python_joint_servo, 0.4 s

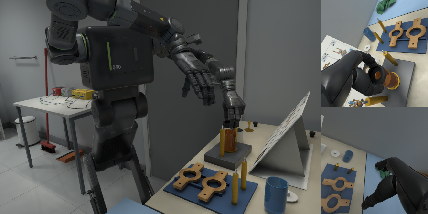R joints 114 8 -108 106 72 -75 102, 434 56 345, 0 0 -100, 100 0 0, 96, tips 15 -12 123, 21 106 124, 4 106 125, -13 107 122, -28 104 102. L joints -33 72 13 124 64 -45 2, 328 348 163, -1 0 -100, -89 46 1, 52, tips 15 -12 124, 24 -80 125, 6 -80 125, -10 -42 56, -22 -42 52. Torso joints 374. Base. Camera 924 -411 503, -80 54 -27, 57 82 -5
right.servo_j([1.990, 0.141, -1.881, 1.843, 1.252, -1.313, 1.780])
right.gripper.move(0.096)
right.move_thumb(0.015, -0.012, 0.123)
right.move_index(0.021, 0.106, 0.124)
right.move_middle(0.004, 0.106, 0.125)
right.move_ring(-0.013, 0.107, 0.122)
right.move_little(-0.028, 0.104, 0.102)
left.servo_j([-0.568, 1.252, 0.219, 2.171, 1.116, -0.793, 0.041])
left.gripper.move(0.052)
left.move_thumb(0.015, -0.012, 0.124)
left.move_index(0.024, -0.080, 0.125)
left.move_middle(0.006, -0.080, 0.125)
left.move_ring(-0.010, -0.042, 0.056)
left.move_little(-0.022, -0.042, 0.052)
torso.move(0.374)
base.move(0.000, 0.000, 0.000)

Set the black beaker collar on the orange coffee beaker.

right.servo_j([1.990, 0.142, -1.880, 1.844, 1.252, -1.313, 1.780])
left.servo_j([-0.567, 1.243, 0.206, 2.160, 1.114, -0.776, 0.027])
left.gripper.move(0.037)
left.move_thumb(0.016, -0.028, 0.122)
left.move_index(0.023, -0.072, 0.125)
left.move_middle(0.006, -0.072, 0.123)
left.move_ring(-0.011, -0.042, 0.056)
left.move_little(-0.021, -0.042, 0.051)
